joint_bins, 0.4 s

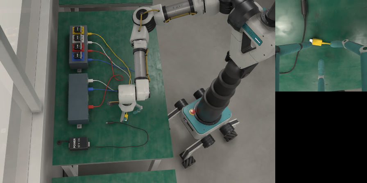R joints 71 29 -89 89 76 -87 -151, 582 -115 41, -10 -6 -99, -83 -54 12, 50, tips 0 -31 199, 28 16 199, -27 16 199. Torso joints 423. Base. Camera 941 398 1544, -28 -35 -89, -85 52 6

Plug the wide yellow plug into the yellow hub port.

127 128 122 128 121 133 90 74 128 128 128 128 128 128 128 128 128 128 128 128 128
